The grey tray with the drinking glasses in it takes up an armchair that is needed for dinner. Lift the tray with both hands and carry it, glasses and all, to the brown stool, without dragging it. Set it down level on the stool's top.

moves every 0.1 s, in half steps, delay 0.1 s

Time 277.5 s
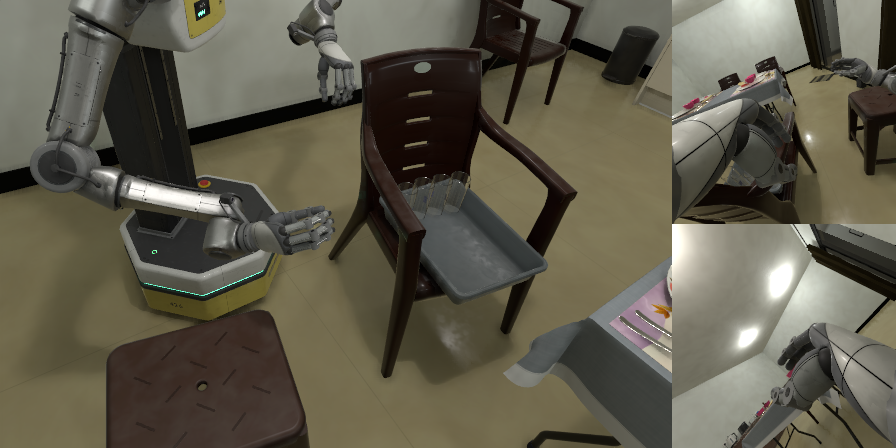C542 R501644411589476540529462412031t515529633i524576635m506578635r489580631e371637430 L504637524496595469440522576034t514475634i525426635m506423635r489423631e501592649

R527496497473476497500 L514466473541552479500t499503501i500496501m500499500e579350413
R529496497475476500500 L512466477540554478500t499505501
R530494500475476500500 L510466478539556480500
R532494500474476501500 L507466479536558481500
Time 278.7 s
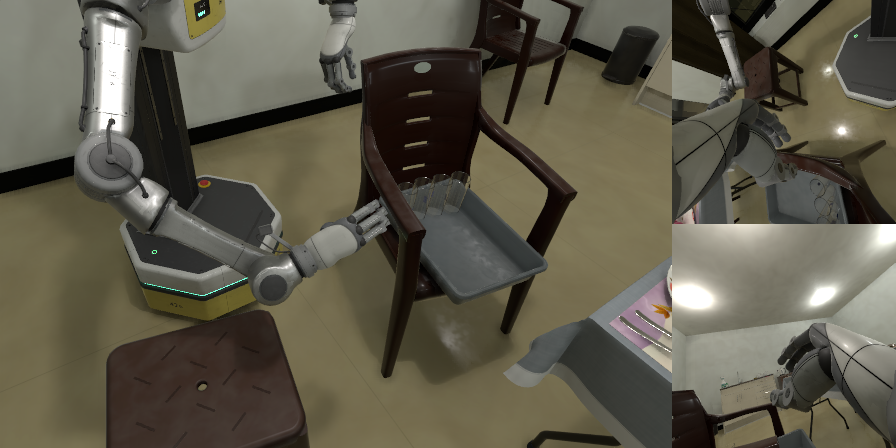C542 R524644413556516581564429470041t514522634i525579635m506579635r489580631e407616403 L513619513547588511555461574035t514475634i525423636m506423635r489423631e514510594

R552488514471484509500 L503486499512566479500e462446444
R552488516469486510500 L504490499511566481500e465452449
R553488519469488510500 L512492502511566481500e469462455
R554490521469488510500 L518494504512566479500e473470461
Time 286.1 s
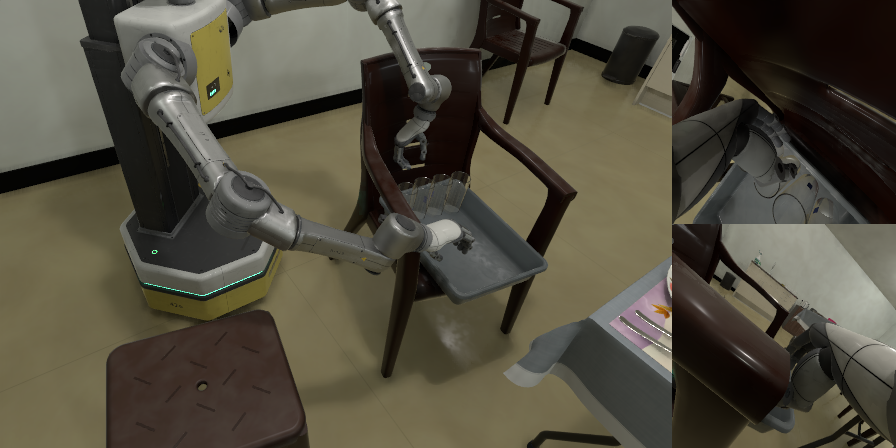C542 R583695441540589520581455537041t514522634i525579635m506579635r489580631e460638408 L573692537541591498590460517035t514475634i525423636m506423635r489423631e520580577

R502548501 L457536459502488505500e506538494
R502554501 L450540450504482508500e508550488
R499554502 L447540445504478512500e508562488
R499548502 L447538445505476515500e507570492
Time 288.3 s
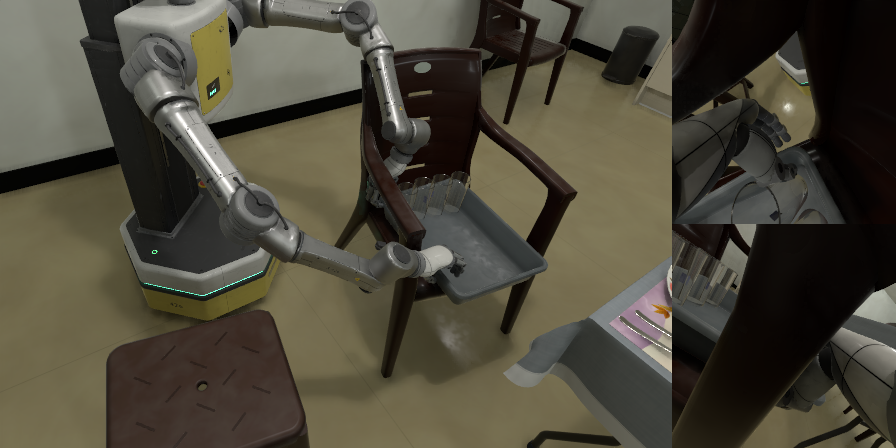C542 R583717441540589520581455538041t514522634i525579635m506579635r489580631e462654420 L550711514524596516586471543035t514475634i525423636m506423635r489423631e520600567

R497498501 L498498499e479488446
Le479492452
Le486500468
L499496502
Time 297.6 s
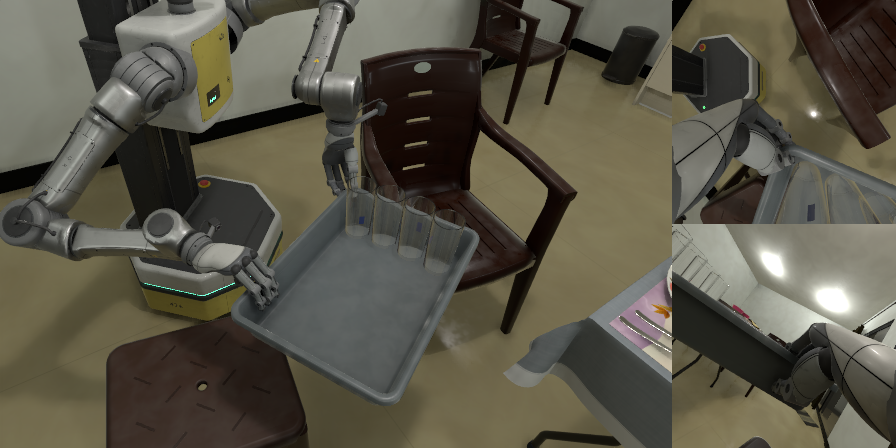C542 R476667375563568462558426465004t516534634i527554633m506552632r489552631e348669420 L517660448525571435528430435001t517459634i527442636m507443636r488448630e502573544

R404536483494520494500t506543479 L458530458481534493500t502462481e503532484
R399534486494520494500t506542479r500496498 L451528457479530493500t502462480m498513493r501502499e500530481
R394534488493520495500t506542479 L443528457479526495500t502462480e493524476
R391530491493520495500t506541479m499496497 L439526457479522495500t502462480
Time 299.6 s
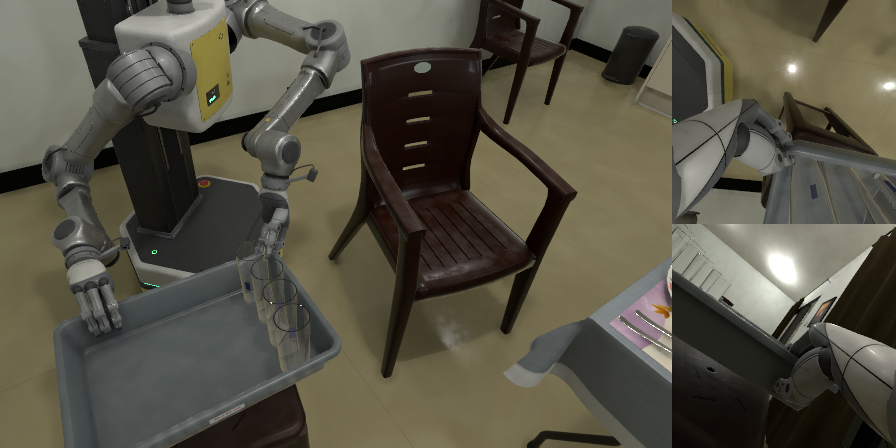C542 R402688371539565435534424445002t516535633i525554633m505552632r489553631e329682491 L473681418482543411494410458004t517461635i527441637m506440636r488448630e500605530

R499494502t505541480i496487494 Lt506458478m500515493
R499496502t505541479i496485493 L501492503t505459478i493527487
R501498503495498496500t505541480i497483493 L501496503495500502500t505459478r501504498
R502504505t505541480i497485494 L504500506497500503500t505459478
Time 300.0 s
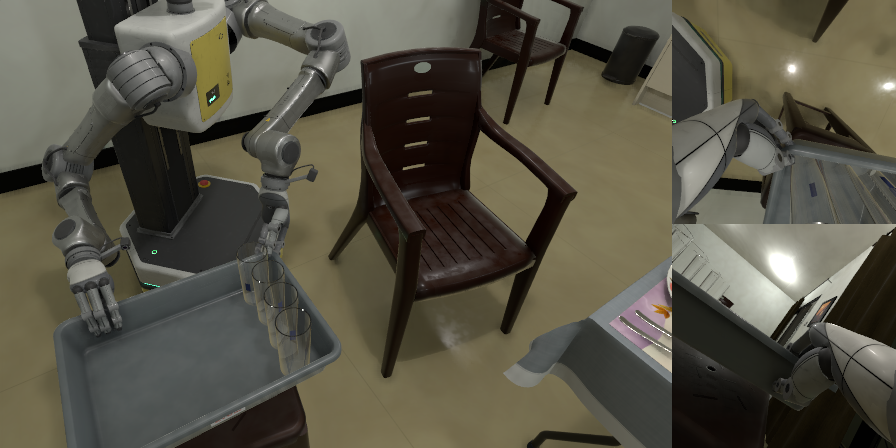C542 R402688371539565435534424444003t516535633i525555633m505553632r488553631e329682491 L473681418482543411493410458003t517460635i527440637m505440636r488448631e500605530

R502508505497498497500t505540480m500493496 L504506506499498504500t505460479
R504514508498500499500t505541480i492484493 L504510506499498504500t505461479r500506497
R504520508497500501500t505540480i493485493r501493497 L504514506501498504500t505461479
R503522510497498501500t505541480 L504518506501498504500t505461479
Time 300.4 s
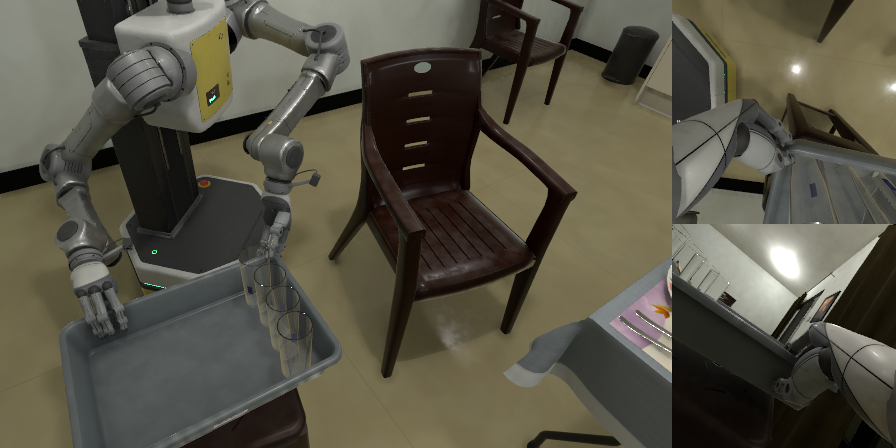C542 R403692372538569438535427441002t516535633i528554633m505552632r489553631e328681490 L474685419481545413496411455003t517459635i528440637m505440636r489447631e500607530

R502524507498498499500t505541480r500494497 L504522506501498504500t505461479
R501526504t505541480i495487494m501493495r500495497 L502526505t505460479
R501526504t505541480 L502526505t505460479e504538506
R501524504492498497500t505541480i494486494m500494496 L501522504496500501500t505461479e506544508
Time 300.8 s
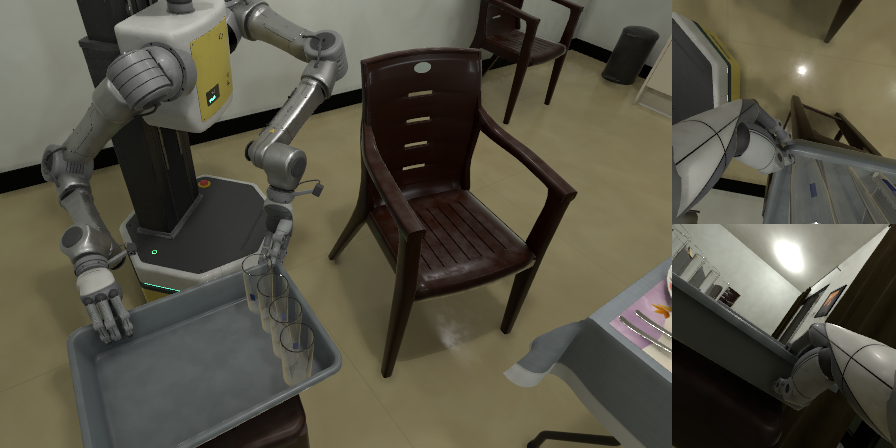C542 R403700373537571441536430438002t516535633i528553633m507552632r489552631e330682492 L475692419480548415498413451003t517459635i528440637m505440636r488447631e499613530

R501520503t505541480m499496498r500494497 L501516503t505461479m500516492e504540508
R499512502t505541480 L499510502t505461479r501507497
R497504501492500497500t505541480m499495497 L499504502494498500500t505461479
R498500499497500501500t505541480 L499502502t504461479m502514493
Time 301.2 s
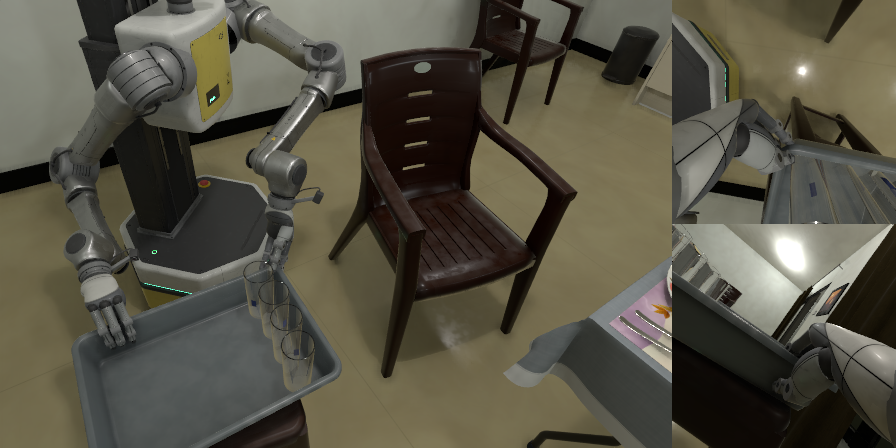C542 R403704374536572441537431438002t516535633i527554634m506553632r489553631e332684493 L475696420480548415497413451002t517459634i528440637m503442635r489447631e499618530

R501496498505498504500t505541480m500494496r500493496 L499498502t504461479
R501496498511498506500t505541479m500493495 L499498502t504461479r500508496
R501496498510500508500t504540479i495487494 Lt504461479
R500496500505500504500t504539480m499493496 L499498504t504461479
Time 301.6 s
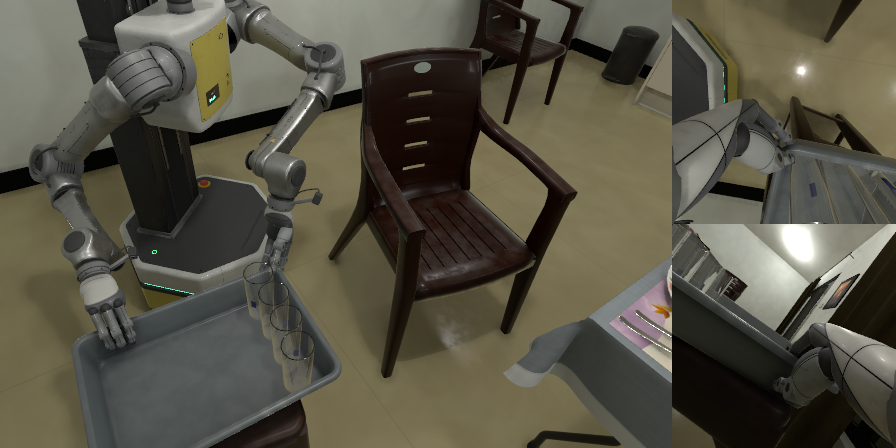C542 R403705373533578447541438433000t516537633i526552633m506553632r489553631e325678486 L475697419480548414497412452002t517459635i528440637m503442635r489447631e499619530

Rt504539480i496488494m500492495 Lt504461479
R499496502t504538481i498489495m500491495 Lt504461479
Rt503538480i500490495m500492495 Lt504461479
Rt502530488i500492497m499494497r500494497 L499504502t503469486i493520491m502511495r500506497
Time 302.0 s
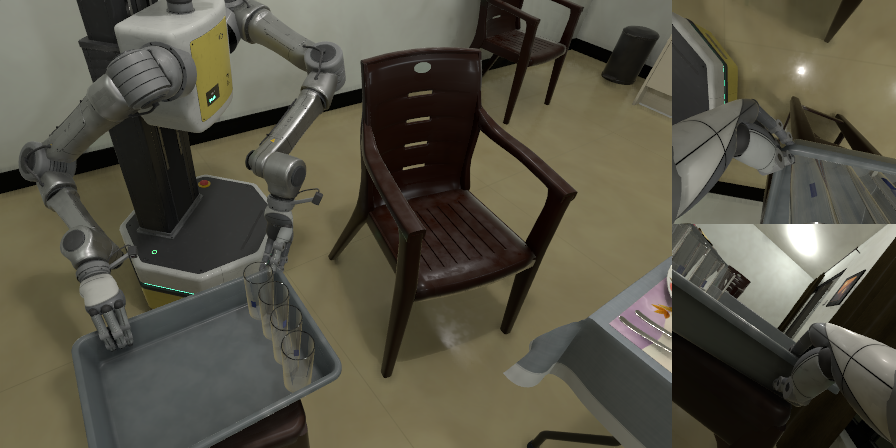C542 R403705373531580449542440432000t517538633i522553634m507554632r489554631e322675483 L475697419480548414497412452002t517459635i528441637m504442635r489447631e499619530

R499496502503500499500t500510497i499497499m499498499r500498499 L499502502t501489497i498507498m501503499r500502499
R501496503504500501500t500499500i498500500m499500500r500500499 L499500504t500499500i501500500m500499500r500499500
R499496502r500501500 Lt500498499r500498501
R499494504502502501500t500500499i499501499m500501499 L499498504i501498500m499498500r500497501
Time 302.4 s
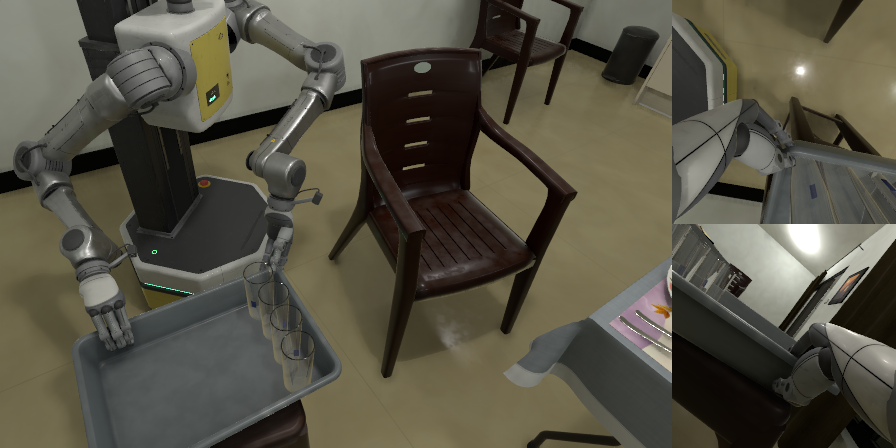C542 R403705373531581450543442431003t516535633i522554634m506554633r489555631e321673481 L475697420481547414497412452005t516463636i527440637m504442635r489448631e499619530

R499494504506500502500r500501500 Lt500498499i501498500m499498500
R497494503505500504500t500498500i499503500m501503500r500503500 L500496506t500500499i501496500m499496500r500496500
R496490505505500504500t499494500i500511501m501511501r500508500 L500494511504500499500t500503499i500491499m500493500r500491500
R495486507507500505500t499491501i501517502m500513502r500515500 L502494518509500499500t499506498i498491499m502490500r500486500
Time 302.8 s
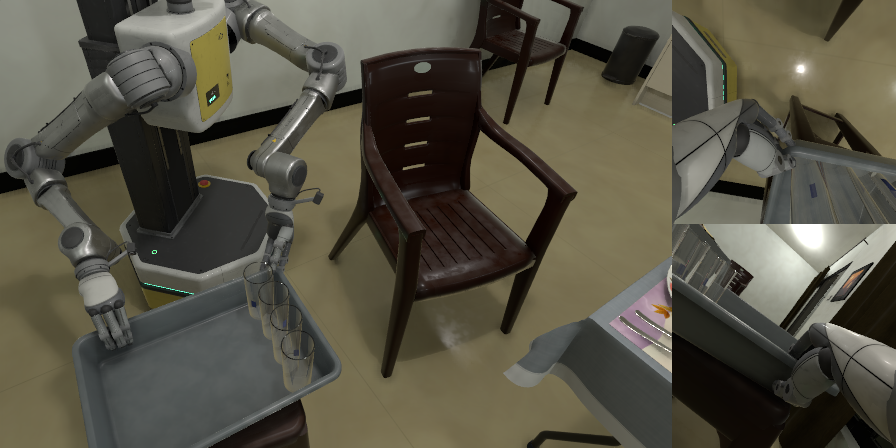C542 R403704374529583453543445429007t516534633i521557634m507557632r489557631e318670479 L475697420480547414498412453011t516465635i528437637m503438635r489444631e500620531

R495486507509500505500t498490501i502517501m500512502r500511500 L502494520510500497500t499508498i498491499m501490500r500482502
R495486507511500506500t498490501i502514501m500513502r500512500 L502494518510502497500t498511498i498492499m502489500r500490500
R495486507511502506500t499494500i502508500m500510501r499511500 L503494516511502498500t498509500i499491500m502490500r500489499
R494482506509502505500t500498500 L503490516511500500500t499504501m502494500r500493499
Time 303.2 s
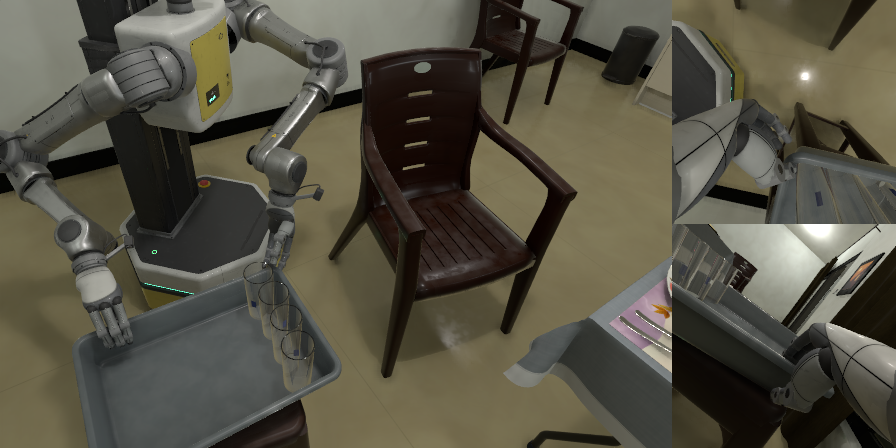C542 R402702375526587459545451425038t514522634i523577635m507575635r489573631e313662473 L476696424481553418496416446035t514476633i525425635m505425635r489427632e500617531

R491468501505500504500t500501500i501501500m499502500 L502470518511500500500i500497500
R489452496r500501500 L502448518511500498500
R488444492 L501436515511502498500
R488442492e486466491 L499434515511502498500
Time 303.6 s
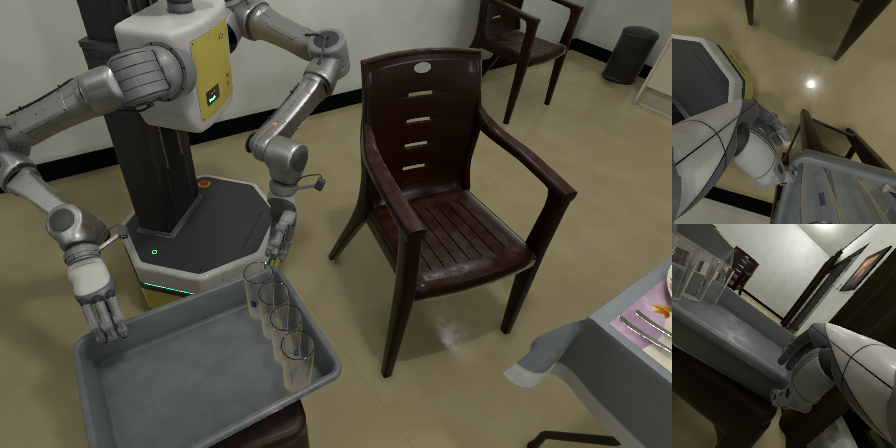C542 R400694375524589462546455424041t514522634i525579635m506579635r488580631e309652468 L476690428481560422495420440041t514478634i525421635m506421635r489420631e501611532

R486444491e494488504 L501434515511500498500
R484444490e499500510 L501434515510500497500
R474448483e500504513 L502440513506502500500
R464454475e500504513 L502448511
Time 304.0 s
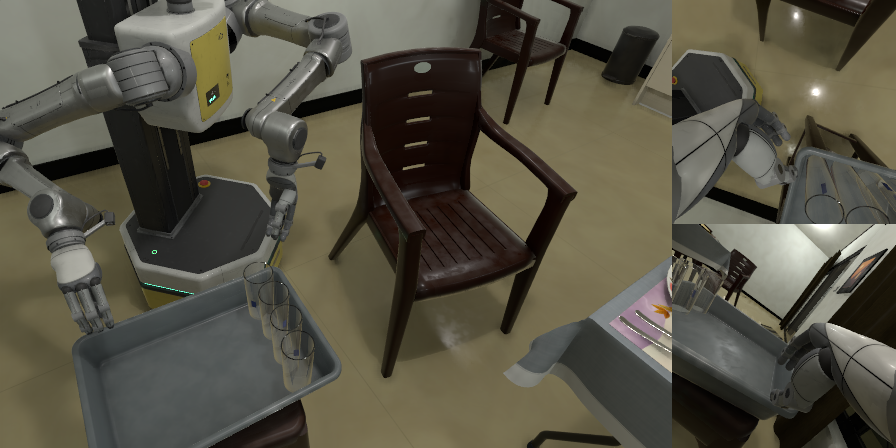C542 R397683373524589462546455424040t514522634i525579635m506579635r489580631e307647468 L477676431482566427493425434041t514478634i525421635m506421635r489420631e501601532

R459458471e499502508 L500452511500500500500
R457458470e500502506 L500452511
R455460478e500504511 L500460511
R460464488e501508515 L499472508
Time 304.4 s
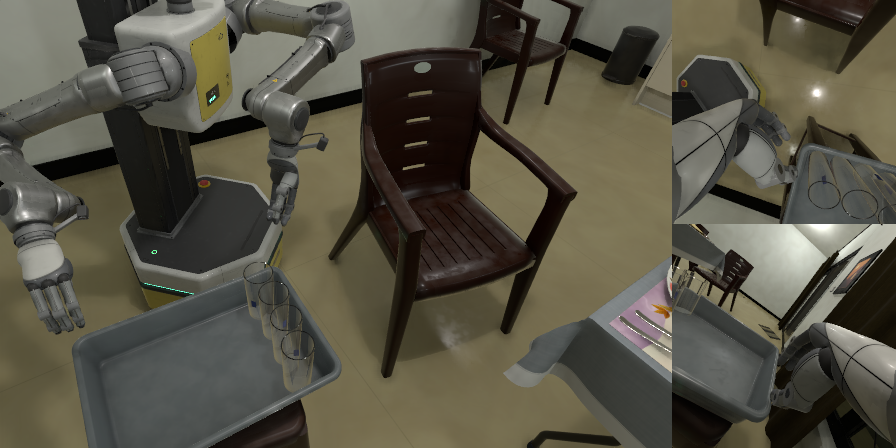C542 R389674366524589462546455424040t514522634i525579635m506579635r489580631e306646470 L477666433482566427494425434041t514478634i525421635m506421635r489420631e502595535

R474478495e500506511 L501486504
R489490500e501504503 L499494502
hold
R499498502
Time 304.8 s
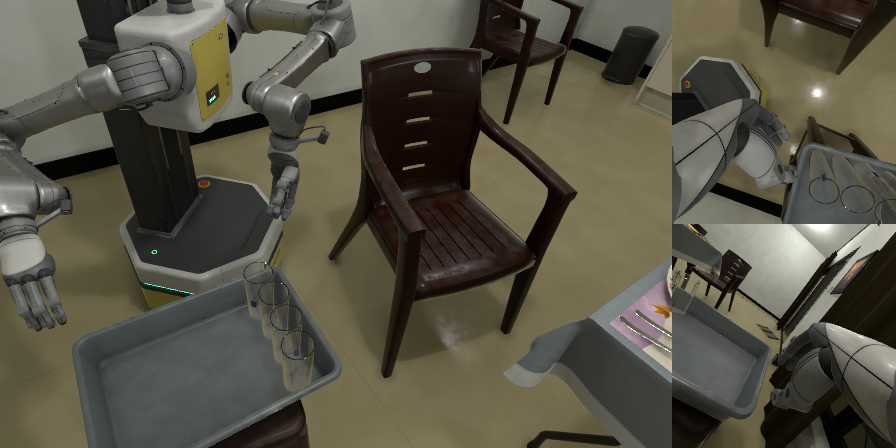C542 R384671365524589462546455424040t514522634i525579635m506579635r489580631e306647472 L477664434482566427494425434041t514478634i525421635m506421635r489420631e503593536

hold
hold
hold
hold
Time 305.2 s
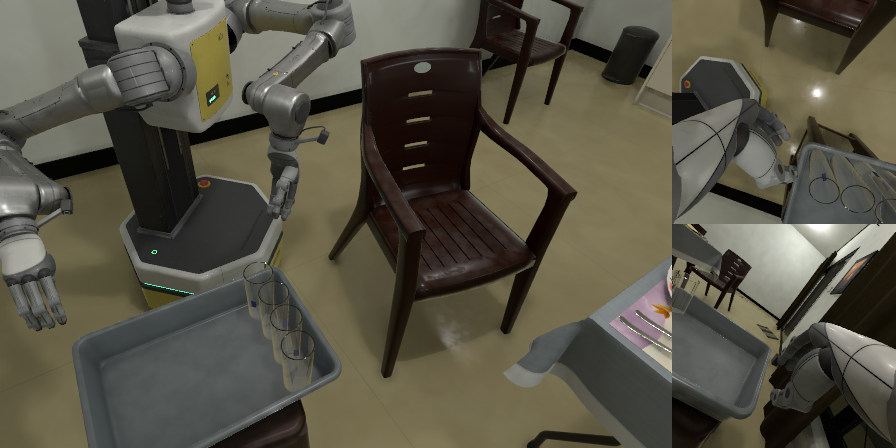C542 R384671365524589461546455424040t514522634i525579635m506579635r489580631e306647472 L477664434482566427494425434041t514478634i525421635m506421635r489420631e503593536

hold
hold
hold
hold
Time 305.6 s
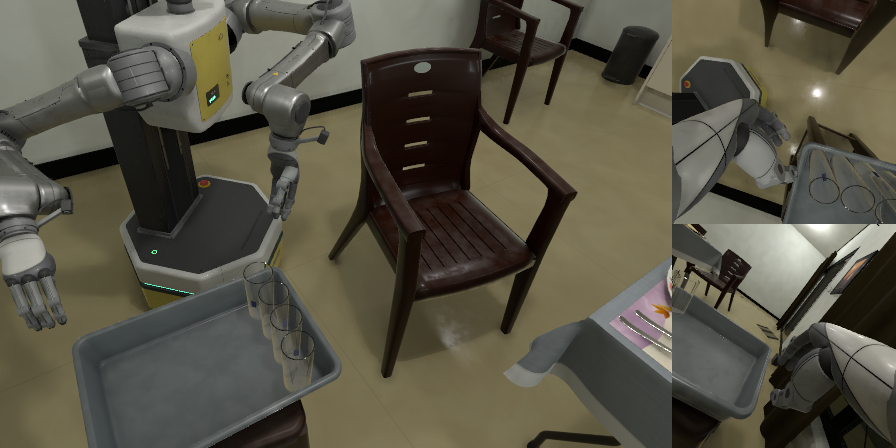C542 R384671365524589461546455424040t514522634i525579635m506579635r489580631e306647472 L477664434481566427494425434041t514478634i525421635m506421635r489420631e503593536

done
